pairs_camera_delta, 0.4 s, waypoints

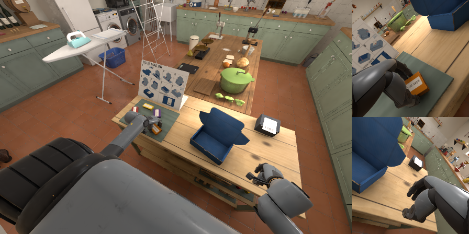R 368 271 530, 0 63 78, 66 -59 47, 33, tips 17 22 124, 26 72 124, 6 72 125, -13 40 67. L -143 80 821, 1 63 78, -71 55 -44, 49, tips 16 -12 124, 26 -78 125, 6 -79 124, -13 -40 61. Head 28 52. Camera 1502, 0 -62 -78

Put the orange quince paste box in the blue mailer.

R: position x=+0 y=+0 z=+0 grip=-1 thumb thumb_x=+0 thumb_y=+0 thumb_z=+0 index index_x=+0 index_y=+0 index_z=+0 middle middle_x=+0 middle_y=+0 middle_z=+0 ring ring_x=+0 ring_y=+0 ring_z=+0 | L: position x=+0 y=-2 z=-3 grip=-15 thumb thumb_x=+2 thumb_y=-22 thumb_z=-3 index index_x=-1 index_y=+11 index_z=-2 middle middle_x=+0 middle_y=+11 middle_z=-2 ring ring_x=+0 ring_y=-1 ring_z=-4 | head pan=-0.2 tilt=+0.0
